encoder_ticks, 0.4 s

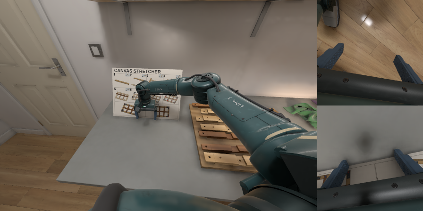R joints 87 14 -111 53 -79 71 -117, 591 -124 850, 0 0 -100, 42 91 0, 100. L joints -16 31 -53 42 -148 9 -152, 21 369 402, 1 -1 -100, -1 100 -1, 110. Torso joints 400. Base. Head -20 39. Camera 110 -29 1339, 73 -27 -63, -34 -94 0
3037,2206,787,2656,1147,2853,715,100,1868,2404,1443,2530,365,2147,317,110,400,0,0,2048,1820,2494

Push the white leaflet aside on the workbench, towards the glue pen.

3039,2200,791,2634,1150,2861,701,100,1869,2404,1443,2529,365,2146,317,110,400,0,0,2048,1822,2495
